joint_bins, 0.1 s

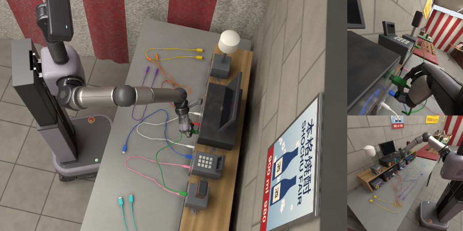R joints 128 23 16 82 95 71 -16, 581 -352 225, 42 -24 -87, -42 -91 4, 7, tips 16 24 92, 15 49 93, 6 38 52, -9 36 47. Torso joints 794. Base. Camera 254 -946 1816, 15 40 -91, 98 -21 7

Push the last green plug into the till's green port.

128 128 128 127 128 128 128 0 128 129 128 128 128 128 128 128 128 128 128 128 128 128 128 128
